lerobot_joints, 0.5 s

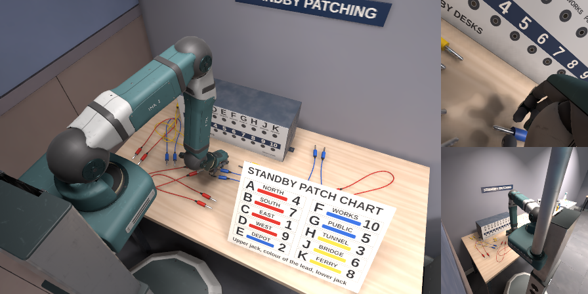R joints 17 75 119 -53 2, 463 -102 13, 5 1 -100, 95 -31 4, 12, tips 17 27 106, 18 64 108, 6 44 74. Torso joints 792. Base. Camera -154 -431 963, 58 30 -76, 41 -91 -5
{"j1.pos": 16.5, "j2.pos": 74.7, "j3.pos": 118.5, "j4.pos": -52.7, "j5.pos": 2.3, "grip.pos": 12, "thumb_x.pos": 16.9, "thumb_y.pos": 27.4, "thumb_z.pos": 106.4, "index_x.pos": 17.5, "index_y.pos": 64.3, "index_z.pos": 107.8, "middle_x.pos": 6.1, "middle_y.pos": 43.5, "middle_z.pos": 74.3, "t1.pos": 792.4, "forward.pos": 0.0, "left.pos": 0.0, "turn_left.pos": 0.0}

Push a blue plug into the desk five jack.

{"j1.pos": 15.1, "j2.pos": 77.6, "j3.pos": 115.5, "j4.pos": -52.1, "j5.pos": 0.1, "grip.pos": 0, "thumb_x.pos": 18.0, "thumb_y.pos": 35.2, "thumb_z.pos": 103.2, "index_x.pos": 19.2, "index_y.pos": 55.6, "index_z.pos": 104.0, "middle_x.pos": 6.1, "middle_y.pos": 43.5, "middle_z.pos": 71.8, "t1.pos": 792.3, "forward.pos": 0.2, "left.pos": 0.0, "turn_left.pos": 0.0}
